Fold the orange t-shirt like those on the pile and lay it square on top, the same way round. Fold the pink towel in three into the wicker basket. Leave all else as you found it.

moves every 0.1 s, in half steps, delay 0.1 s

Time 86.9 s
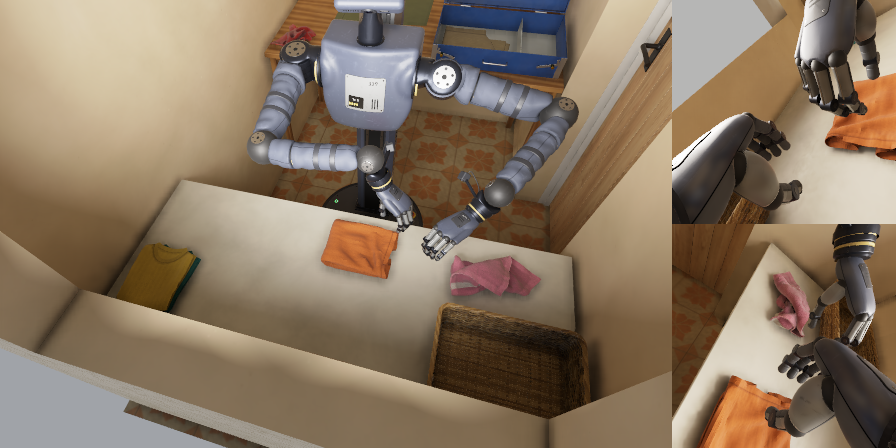C555 R533742414485599497588512454047t515516624i521578625m504578625r487579622l472580609e441698449 L560740389470594483582534546042t515481624i521425625m504425625r487424622l472423609e648692465

R489544472508486497500t500497500r500503500l500503500 L536484501502496494500t500502500m500499500r500499500l500498500
R489550472508486497500t500495500i500504500m500504500r500504500 L540484500502494494500
R491552474508486497500t500496500l500503500 L540482500504494495500i500499500m500499500r500499500
R491552479507486498500i500503500m500503500r500503500l500501500 L538484501504494495500r500499500
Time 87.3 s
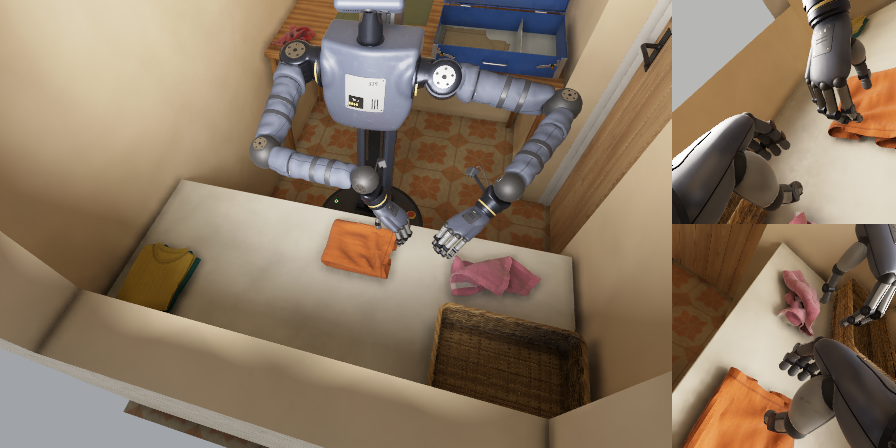C555 R530751409487599502592512463056t515511624i521583625m504583625r487583622l472585609e442704450 L567737389474595484581531550044t515483624i521424625m504424625r487423622l472421610e650687468

R493550484503488500500l500502500 L535484499501496496500t500501500m500499500r500499500l500499500
R493544486500492500500 L531486500501496496500r500499500
R495536490498494499500e503510503 L526488501503496497500
R495522496e502506501 L514494502
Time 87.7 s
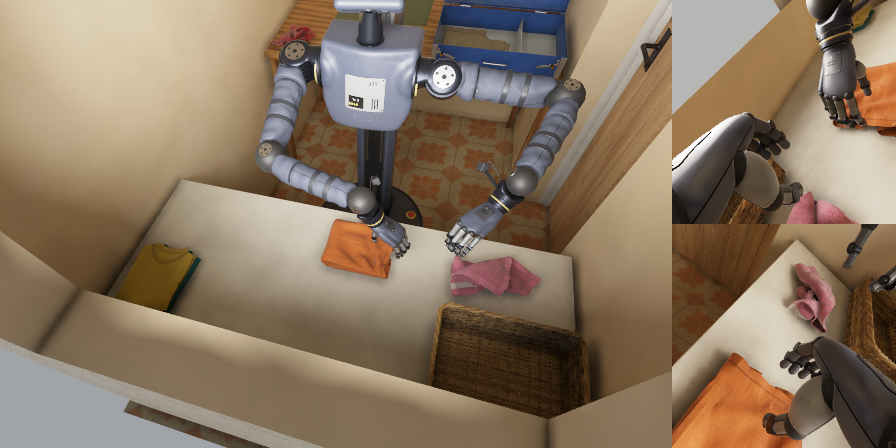C555 R529762405488599504595513472062t515509624i522585625m504586625r487586622l472588609e445710451 L575734389478596485580527553046t515484624i521423625m504423625r487422622l472420610e651683472

hold
hold
hold
R500504500
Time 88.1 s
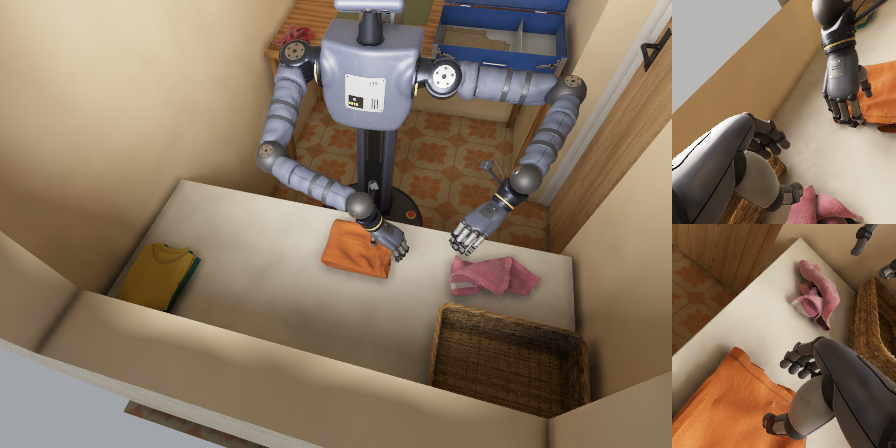C555 R528765404488599503596512473062t515509624i522585625m504586625r487586622l472588609e445710451 L577733390478597485580526554046t515484624i521423625m504423625r487422622l472420610e651682473

R500512500
R500518500
R500520500
R500522503
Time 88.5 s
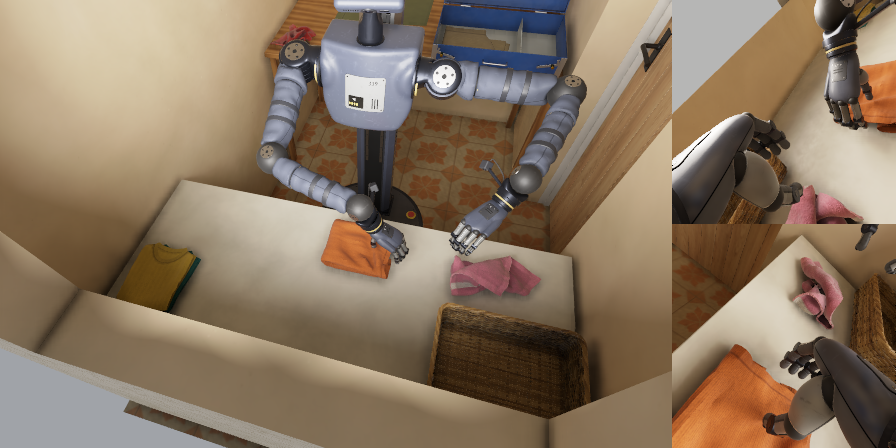C555 R528767404488599503595512473062t515509624i522585625m504586625r487586622l472588609e445712451 L577733390478597485580526554046t515484624i521423625m504423625r487422622l472420610e651682473

R500522503
R500522500
R500522500
R500520500
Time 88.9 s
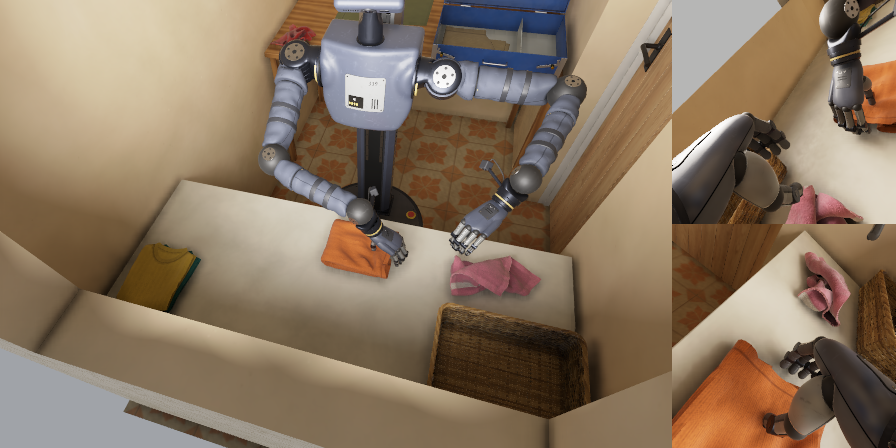C555 R528772404488599503596512473062t515509624i522585625m504586625r487586622l472588609e446714452 L577733390478597485580526554046t515484624i521423625m504423625r487422622l472420610e651682473

R500514500
R500508500
Ri499501500
hold
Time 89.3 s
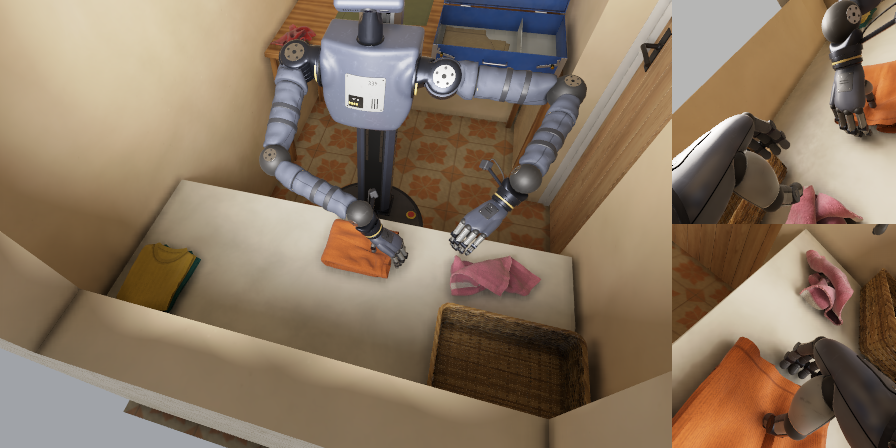C555 R529774404489599503596511473061t515508624i521585625m504585625r487586622l472588609e446716453 L577733390478597485580526554046t515484624i521423625m504423625r487422622l472420610e651682473

hold
R496506502t500504500i500498500m500499500r500493500l500493500
R494508500t501510500i500495500m500498500
R494508500502500504500t501520499i500490500m500495500
R492508501t501521497i499487499m500493499r500497500l500498500
R490508502t502526494i499482498m500490499r500496500l500497500
